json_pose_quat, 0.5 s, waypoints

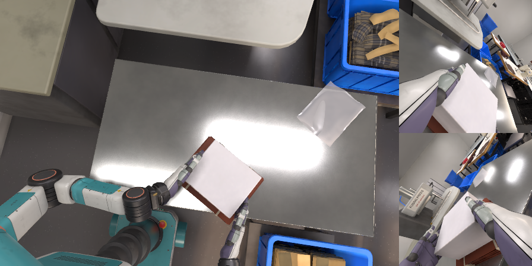R 222 -316 149, 70 70 -9, 65 -69 -30, 26, tips 56 104 74, 27 140 92, 5 150 96, -17 141 93, -39 120 81. L 305 -271 162, -5 -96 -28, -89 -9 46, 26, tips 56 -104 74, 27 -140 92, 4 -149 97, -18 -141 93, -40 -120 81. Camera 282 -244 1009, 19 2 -98, 15 -99 1
{"right": {"position": [0.222, -0.316, 0.149], "rotation": [0.350, -0.718, -0.174, -0.575], "gripper": 0.026, "thumb": [0.056, 0.104, 0.074], "index": [0.027, 0.140, 0.092], "middle": [0.005, 0.150, 0.096], "ring": [-0.017, 0.141, 0.093], "little": [-0.039, 0.120, 0.081]}, "left": {"position": [0.305, -0.271, 0.162], "rotation": [0.522, 0.677, -0.429, 0.291], "gripper": 0.026, "thumb": [0.056, -0.104, 0.074], "index": [0.027, -0.140, 0.092], "middle": [0.004, -0.149, 0.097], "ring": [-0.018, -0.141, 0.093], "little": [-0.040, -0.120, 0.081]}}

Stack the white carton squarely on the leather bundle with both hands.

{"right": {"position": [0.222, -0.326, 0.146], "rotation": [0.370, -0.705, -0.191, -0.574], "gripper": 0.006, "thumb": [0.056, 0.104, 0.075], "index": [0.027, 0.136, 0.097], "middle": [0.007, 0.133, 0.112], "ring": [-0.017, 0.139, 0.096]}, "left": {"position": [0.304, -0.267, 0.161], "rotation": [0.540, 0.663, -0.432, 0.288], "gripper": 0.022, "thumb": [0.055, -0.104, 0.074], "index": [0.027, -0.135, 0.097], "middle": [0.004, -0.147, 0.099], "ring": [-0.016, -0.136, 0.099], "little": [-0.037, -0.112, 0.089]}}
